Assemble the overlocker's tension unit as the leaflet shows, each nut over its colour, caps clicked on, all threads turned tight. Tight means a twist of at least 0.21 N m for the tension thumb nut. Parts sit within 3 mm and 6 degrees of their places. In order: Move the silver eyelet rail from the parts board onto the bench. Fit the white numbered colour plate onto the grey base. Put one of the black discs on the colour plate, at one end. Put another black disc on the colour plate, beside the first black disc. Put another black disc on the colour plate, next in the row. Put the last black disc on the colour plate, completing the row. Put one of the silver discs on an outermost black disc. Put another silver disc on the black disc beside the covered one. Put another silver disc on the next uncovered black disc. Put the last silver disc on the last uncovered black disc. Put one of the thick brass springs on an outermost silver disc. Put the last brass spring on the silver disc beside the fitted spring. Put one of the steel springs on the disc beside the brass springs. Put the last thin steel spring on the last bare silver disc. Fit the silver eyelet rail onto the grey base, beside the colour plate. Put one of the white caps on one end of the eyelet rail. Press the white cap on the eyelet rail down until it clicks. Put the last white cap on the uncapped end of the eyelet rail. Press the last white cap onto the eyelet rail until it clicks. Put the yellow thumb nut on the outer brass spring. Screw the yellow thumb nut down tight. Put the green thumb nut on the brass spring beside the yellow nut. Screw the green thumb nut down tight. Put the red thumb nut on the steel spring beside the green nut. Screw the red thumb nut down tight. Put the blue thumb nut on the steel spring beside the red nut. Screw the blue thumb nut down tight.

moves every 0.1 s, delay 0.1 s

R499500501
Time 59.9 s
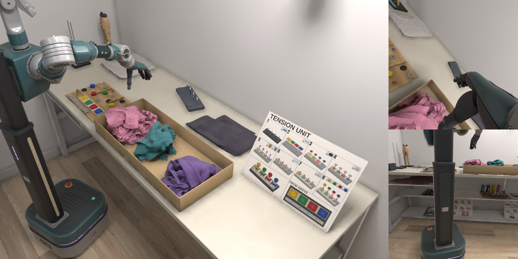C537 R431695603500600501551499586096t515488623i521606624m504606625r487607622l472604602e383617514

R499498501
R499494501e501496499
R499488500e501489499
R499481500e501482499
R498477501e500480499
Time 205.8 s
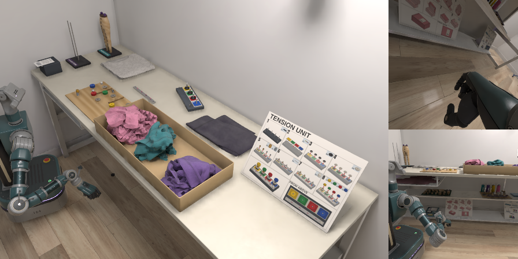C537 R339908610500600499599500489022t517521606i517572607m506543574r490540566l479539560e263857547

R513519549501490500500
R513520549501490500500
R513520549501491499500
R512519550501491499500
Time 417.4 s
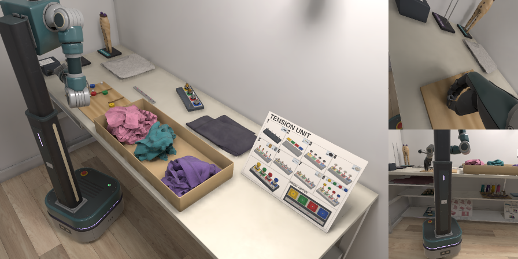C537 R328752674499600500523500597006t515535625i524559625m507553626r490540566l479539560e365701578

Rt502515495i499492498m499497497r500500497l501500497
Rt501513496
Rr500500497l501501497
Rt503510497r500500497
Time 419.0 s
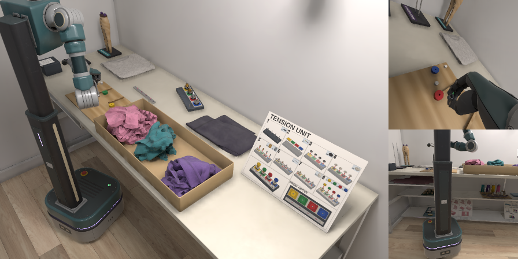C537 R359735668499600500539500592003t514538624i524559626m506552624r490542556l478541551e381696568

R555491491499509499500
R555491491500509500500
R554492491500508500500
R554493491500508499500e533479487
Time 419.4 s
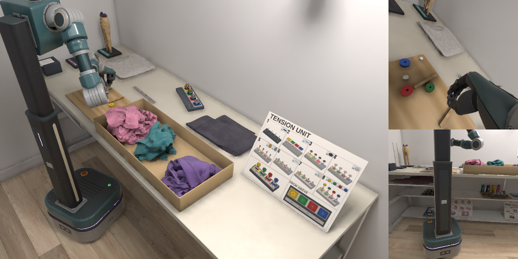C537 R382732664499600500550500587003t515538624i524559626m506552624r490542556l478541551e394690563

R555495491500509499500
R555496491500509499500
R555498490500509499500
R554499490500509499500
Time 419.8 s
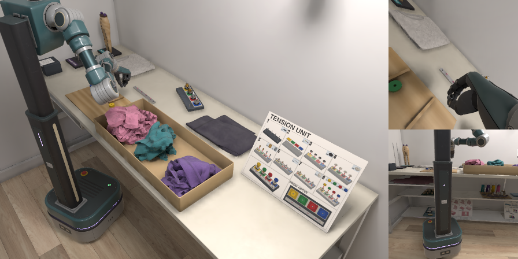C537 R405730660500600500560500580003t515538624i524559626m506552624r490542556l478541551e405681558

R555500490500509500500e524476492
R555499491500508500500
R555499491500508499500
R555500490500509499500
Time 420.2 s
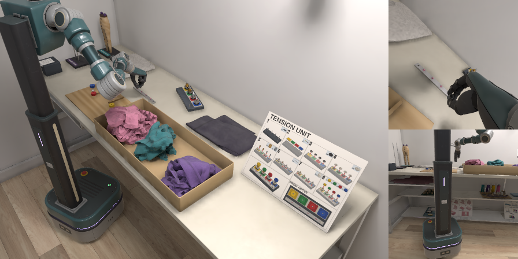C537 R428730656500600500569500572003t515538624i524559626m506552624r490542556l478541551e414672555

R555500490500509499500
R555499491500509499500
R555499491500509499500i498490496m500501500r500501500e516484503
R555499490500509500500e516485505
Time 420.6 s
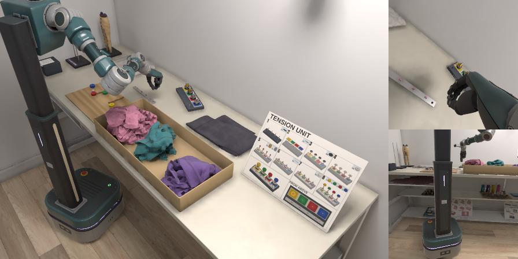C537 R451730652500600500578500563003t515538624i524559626m506552624r490542556l478541551e419666556

R555499490500508500500
R554500490500508499500
R554499490500509499500
R554499490500509499500
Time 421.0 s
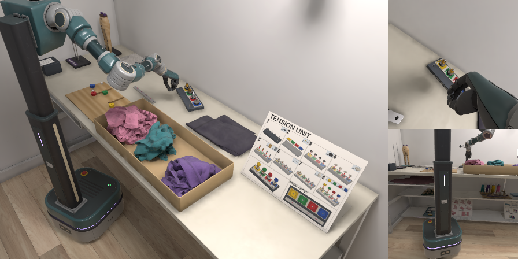C537 R474731648500600500585500553003t515538624i524559626m506553624r490543556l478541551e425662559

R555499490500509500500
R553500490500509500500
R548500491500508499500
R540502492500506499500
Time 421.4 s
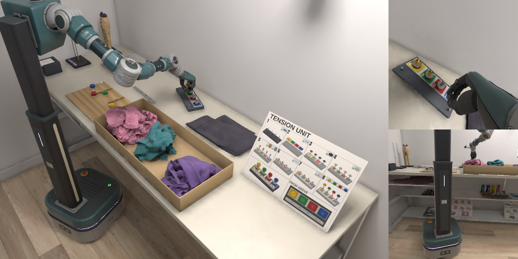C537 R497731645499600500591501542003t515538624i524559626m506553624r490543556l478541551e429663566

R526505495500504499500
R514507497
R504505498
hold
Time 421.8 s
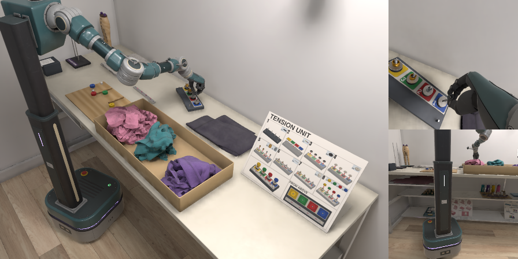C537 R505733643500600500592500539003t515538624i524559626m506553624r490543556l478541551e430664570

hold
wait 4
R498498499
hold
hold
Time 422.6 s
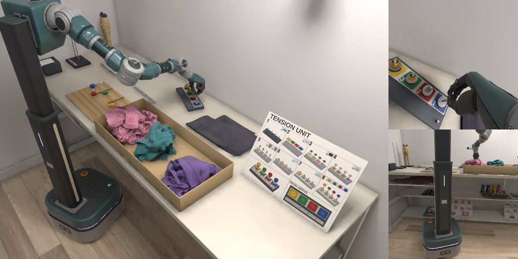C537 R505733643500600500592500539003t515538624i524559626m506553624r490543556l478541551e430664570

hold
R498500499i499492498m500497499
R498502499
R498504498
R498505498
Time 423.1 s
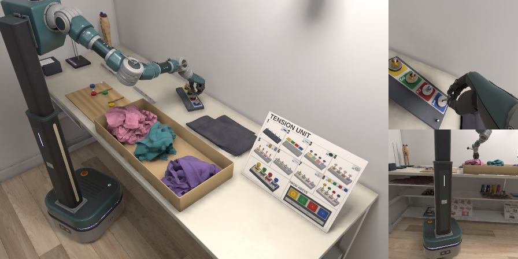C537 R505734643500600500592500539002t515538624i525559626m506552624r490543556l478541551e430665570

R498504498
R498503499
R499503499
R499504500
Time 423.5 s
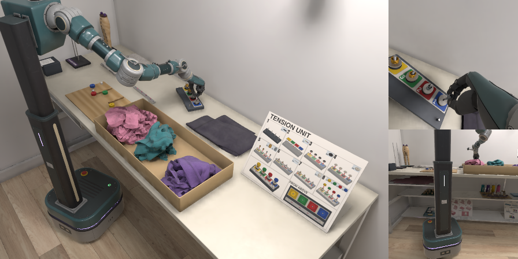C537 R504736642500600500592500539002t515538624i525559626m506552624r490543556l478541551e430666570

R499504500
R498504500
R498504499
R498505499
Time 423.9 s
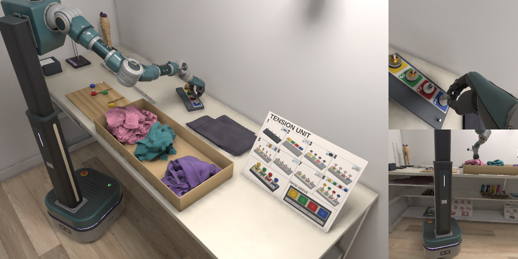C537 R505738642500600500592500539002t515538624i525559626m506552624r490543556l478541551e429667571

R498504500
R498504500
R499504500
R499504499
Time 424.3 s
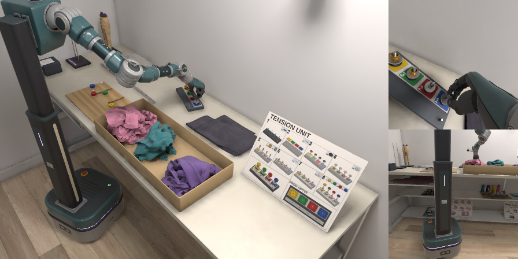C537 R504740642500600500592500539002t515538624i525559626m506552624r490543556l478541551e429668572

R499504500
R498504500
R498504500
R498504499
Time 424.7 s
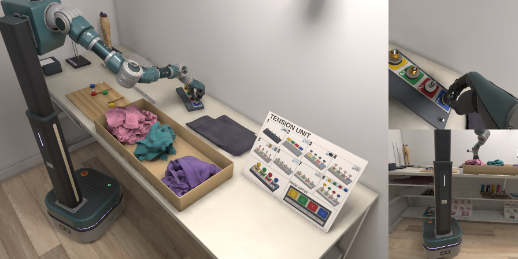C537 R505742642500600500592500539002t515538624i525559626m506552624r490543556l478541551e428669573

R498503499
hold
hold
Rt501505499i499496499m500499500
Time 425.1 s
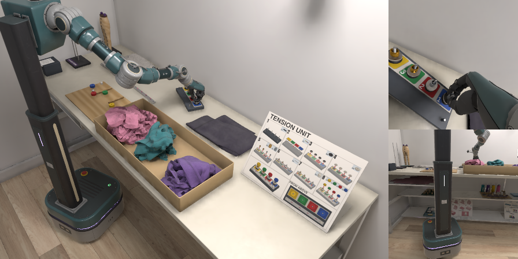C537 R504743642500600500592500539002t515538624i525559626m506552624r490543556l478541551e428669573

Rt500499500i500499500m500499500
Ri500501500m500501500
Rt500499500i500502500m500502500
R499500500t500499500i500503500m500503500
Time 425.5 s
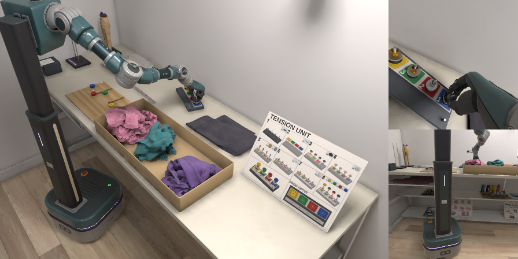C537 R504743642500600500592500539005t515536624i525559626m506552624r490543556l478541551e428669573

Rt500498500i500504500m500504500
Rt500491500i500508499m500513501r500498503l500499503
Ri500509499m500512501r500497504
Ri498507499r500498506l501498506
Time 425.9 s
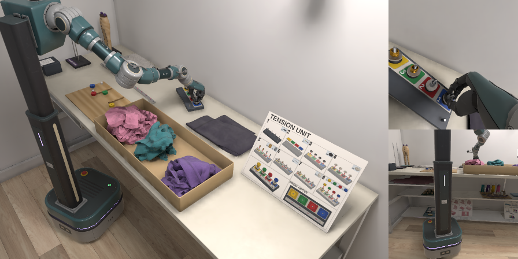C537 R504744642500600500592500539017t515531624i525565626m506561624r490542558l478541552e428670573

Ri498501500r500500504l501499504
Ri499498500r500500503l500500502
Ri500497500r500500502l500500502
Rr500500502
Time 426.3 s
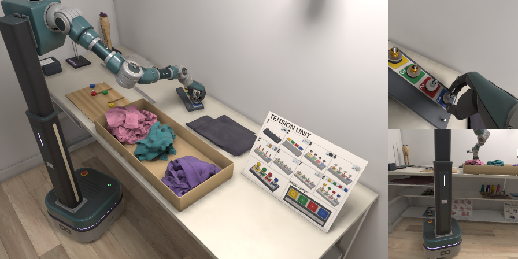C537 R505744642500600500592500539025t515527624i524567625m506566625r490540563l478540557e428670573

Rr500500502
R498493499r500500502l501500502
R498484500
R499476500
R499474500
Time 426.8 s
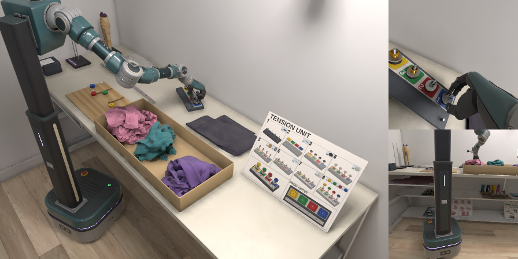C537 R504740642500600500592500539025t515527624i524566625m506566625r490540566l479539559e429667571

R498479500
R498489500
hold
hold
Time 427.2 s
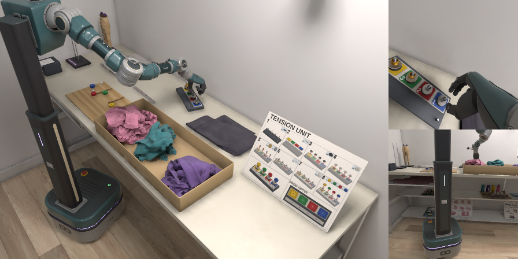C537 R504733642500600500592500539025t515527624i524566625m506566625r490540566l479539560e430664570

hold
Rt500499500i500502501
Rt500491502i499511503m499493496
Rt500477502i497524502m499482478
Rt501467500i496532499m499480462
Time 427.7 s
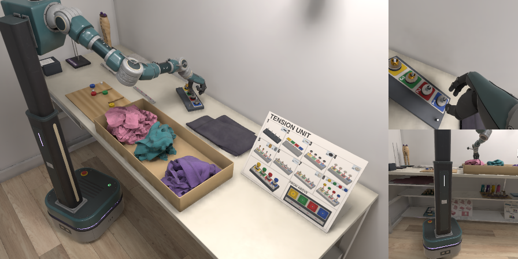C537 R505733642500600500592500539035t514518626i523578628m507557618r490540566l479539560e430664570

Rt501470497i493527496m499488460
Rm500496475
Rm501498491
Ri498502499m501498494
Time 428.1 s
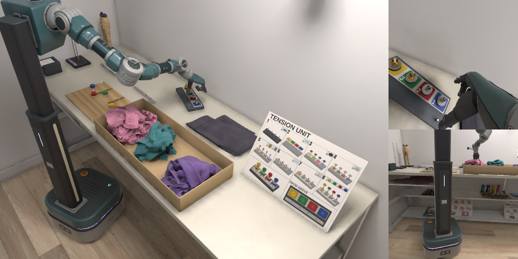C537 R505733642500600500592500539071t515489623i516605624m505545579r490540566l479539560e430664570

hold
R494499502t499509501i499495501
R485499505500499500500t500515501i500490501m500500499
R473499510500497500500t500515499i500488501
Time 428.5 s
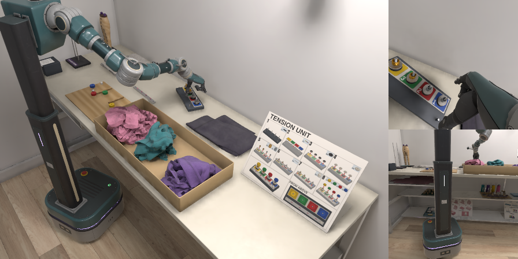C537 R502733643500600500592500540060t515496624i515599626m506543574r490540566l479539560e430665569

R463500514500496500500t500511494
R456501518500496500500t500511487i500491491
R451501521500495500500t501511485i500490486
R449501522500495500500t501510488i501489483
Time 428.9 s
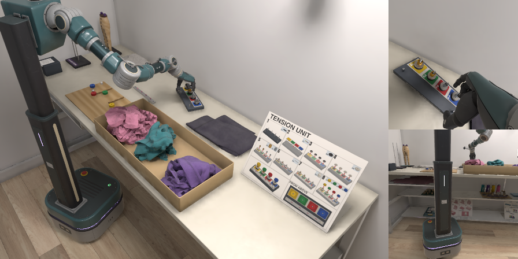C537 R486734650500600500589500545036t516513613i515583618m506543574r490540566l479539560e426668566

R449500521500495501500t501512493i501490489e491509499
R448501521500494501500i502490495e492510501
R449501521500494500500i501491499e491513503
R448504521500495500500t500501500i500495500e488517506
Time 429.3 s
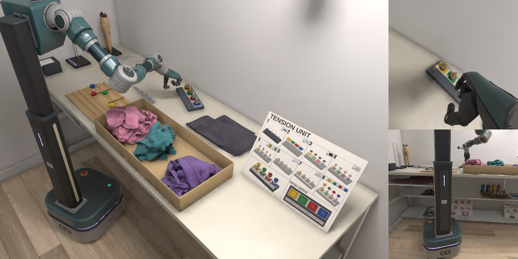C537 R465734659500600500586500552018t517524606i517571608m506543574r490540566l479539560e421673566

R449505521500495500500t500499500i500497500
R450509521500494500500i500499500
R451513521500494500500
R452516520500495501500t500501500i500497499m500500499r500500499l500500499
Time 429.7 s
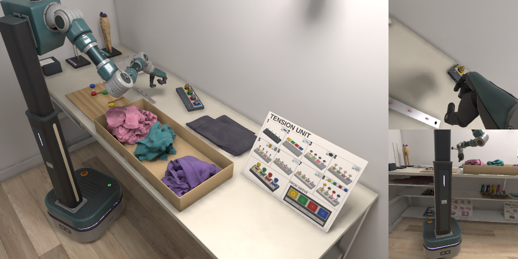C537 R445738668500600500581500558018t517523606i517568608m506543574r490540566l479539560e415681570

R452519520500495501500i500499500m500501500r500499500l500499500
R458523517500495500500i500499500m500501500r500499500
R467527513t501502500i500501500m500500501r500500501l500500501
R479526508500498500500i500501500
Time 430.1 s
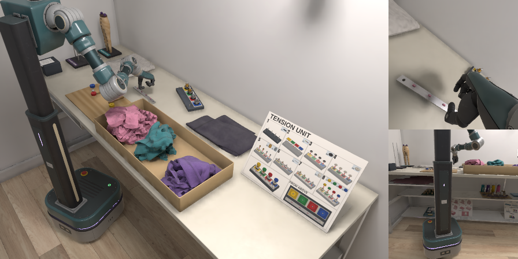C537 R428747675500600500578500563016t517525606i517567607m506544574r490540566l479539560e406690576

R489522504e494505504
R496514500
hold
hold
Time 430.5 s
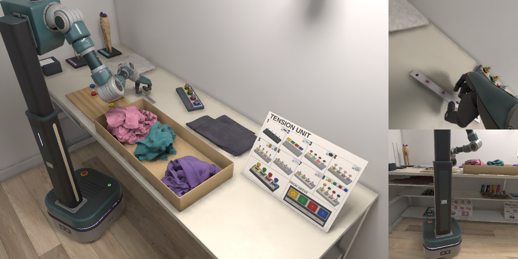C537 R426754676500600500577500564015t517526606i517568607m506544575r490540566l479539560e404692577

R499499500
hold
R499500500500501500500
R498502500500502500500
R498503500500503500500
R499504500
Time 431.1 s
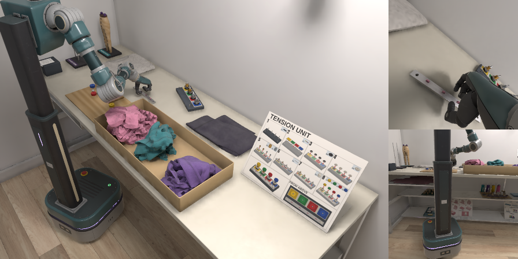C537 R426754676499600500578501562015t517526606i517568607m506544575r490540566l479539560e403692578

R500504500
R499505500
R498505500
R498505500
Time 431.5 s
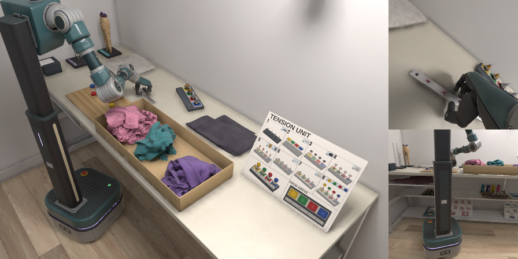C537 R426756676500600500579501561015t517526606i517568607m506544575r490540566l479539560e402693579

R499505500
R499504499
R499504499
R499505499
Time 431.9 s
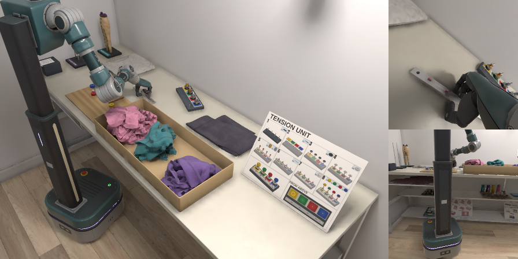C537 R426758676500600500579501561015t517526606i517568607m506544575r490540566l479539560e401693579

R499505500
R498499500
hold
Ri500501501
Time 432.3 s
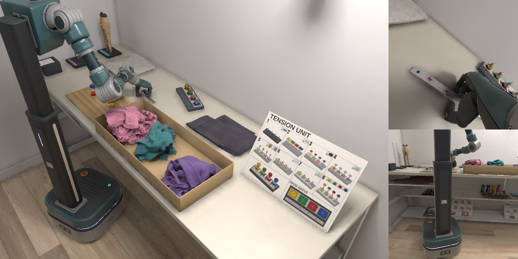C537 R425759676500600500579500561015t517526606i517568607m506543575r490540566l479539560e401693579

hold
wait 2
Rt500504500i500497500
Rt500505500i500496500
Ri500495500
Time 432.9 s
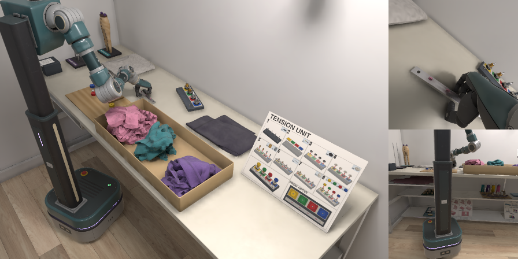C537 R426759677500600500579500561013t518528606i517567607m506543575r490540566l479539560e401693579

Ri500496500
R499500499
Rt500501500
Rt500500499i500498499m500500499r500500499l500500499
